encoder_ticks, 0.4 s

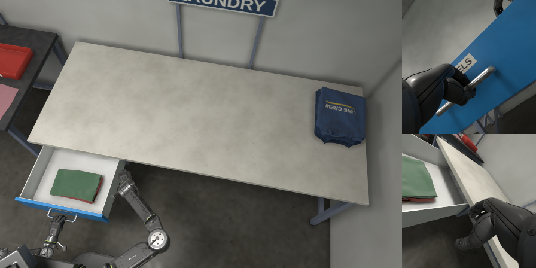R joints 92 52 -96 104 74 -45 24, 570 -148 854, 7 5 -100, 82 57 9, 60, tips 12 3 104, 18 76 105, 4 76 105, -11 76 102, -23 77 91. L joints -11 49 -61 117 -89 -70 114, 350 176 668, 82 0 -57, -57 0 -82, 0, tips 13 -35 102, 19 -40 104, 5 -38 103, -10 -38 101, -23 -48 91. Torso joints 585. Base. Camera 125 -620 2467, 45 6 -89, 18 -98 2
3093,2637,951,3228,2890,1533,2321,60,12,3,104,18,76,105,4,76,105,-11,76,102,-23,77,91,1925,2606,1349,3376,1033,1257,3345,0,13,-35,102,19,-40,104,5,-38,103,-10,-38,101,-23,-48,91,585,0,0,2048

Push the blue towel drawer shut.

3093,2636,951,3227,2891,1533,2320,60,12,3,104,18,76,105,4,76,105,-10,76,102,-23,77,92,1933,2592,1376,3367,1049,1285,3340,0,16,-57,90,16,-28,97,4,-35,101,-10,-38,102,-23,-47,91,584,0,0,2048
